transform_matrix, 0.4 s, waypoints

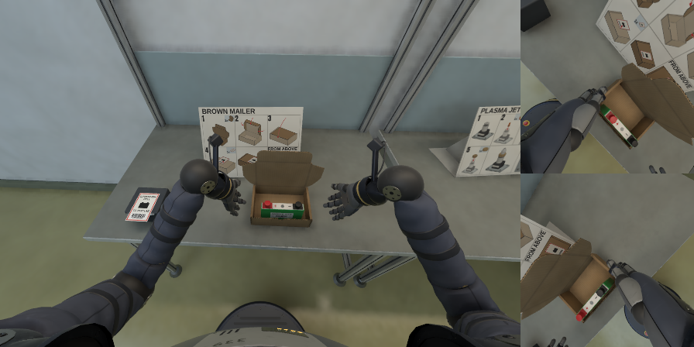R 434 -158 1033, 22 85 -48, 27 -52 -81, 23, tips 55 104 74, 27 143 97, 4 140 113, -18 145 97, -40 123 85. L 443 5 1030, 14 -87 -48, -32 -50 81, 21, tips 54 -104 74, 26 -143 97, 4 -138 115, -18 -145 98, -40 -123 85. Base. Head 0 50. Camera 127 0 1502, 64 0 -77, 0 -100 0
right matrix: 0.938 0.269 0.217 0.434 -0.047 -0.523 0.851 -0.158 0.343 -0.808 -0.479 1.033; gripper: 0.023; thumb: 0.055 0.104 0.074; index: 0.027 0.143 0.097; middle: 0.004 0.140 0.113; ring: -0.018 0.145 0.097; little: -0.040 0.123 0.085
left matrix: 0.937 -0.321 0.137 0.443 -0.043 -0.495 -0.868 0.005 0.346 0.807 -0.478 1.030; gripper: 0.021; thumb: 0.054 -0.104 0.074; index: 0.026 -0.143 0.097; middle: 0.004 -0.138 0.115; ring: -0.018 -0.145 0.098; little: -0.040 -0.123 0.085
base: 0.000 0.000 0.000
head: 0.001 0.873

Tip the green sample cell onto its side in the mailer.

right matrix: 0.938 0.269 0.217 0.435 -0.047 -0.523 0.851 -0.155 0.343 -0.808 -0.479 1.030; gripper: 0.022; thumb: 0.056 0.104 0.074; middle: 0.004 0.138 0.115; ring: -0.018 0.144 0.098; little: -0.040 0.123 0.086
left matrix: 0.937 -0.321 0.137 0.444 -0.043 -0.495 -0.868 0.002 0.346 0.807 -0.478 1.027; gripper: 0.022; thumb: 0.055 -0.104 0.074; middle: 0.004 -0.139 0.115
base: 0.000 0.000 0.001
